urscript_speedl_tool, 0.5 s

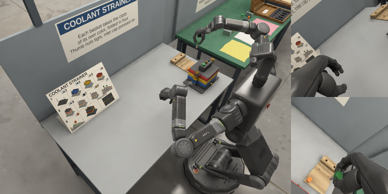R 402 921 1365, -1 100 1, -78 -1 62, 15, tips 16 32 124, 24 61 125, 6 63 125, -10 43 56, -22 42 51. L 148 1026 876, 7 100 6, 60 0 -80, 28, tips 15 -25 124, 24 -68 125, 6 -69 125, -10 -40 66, -22 -39 59. Base. Camera 1188, 0 75 66, 100 0 0

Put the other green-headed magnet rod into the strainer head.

speedl(in_tool([0.053, -0.134, 0.003, 0.00, -0.01, -0.07]), a=5) # right
rq_move(255) # right
set_thumb([-0.002, 0.000, 0.000]) # right
set_index([0.000, 0.000, 0.000]) # right
set_middle([-0.001, -0.001, -0.002]) # right
set_ring([0.000, 0.000, 0.000]) # right
set_little([0.000, 0.000, 0.000]) # right
speedl(in_tool([0.000, 0.001, 0.000, 0.00, 0.00, 0.00]), a=5) # left
rq_move(179) # left
set_thumb([0.000, 0.000, 0.000]) # left
set_index([0.000, 0.000, 0.000]) # left
set_middle([0.000, 0.000, 0.000]) # left
set_ring([0.000, 0.000, 0.000]) # left
set_little([0.000, 0.000, 0.000]) # left
set_base([0.000, 0.000, 0.000])
